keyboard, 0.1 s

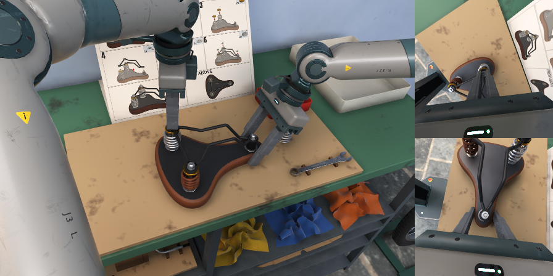R 147 642 566, -39 91 -16, -37 0 93, 54. L -34 545 558, 0 100 0, -5 0 100, 12. Base. Camera 676, 5 73 68, 100 -8 0

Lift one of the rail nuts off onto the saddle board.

R> x10 L> a1 q12 x12
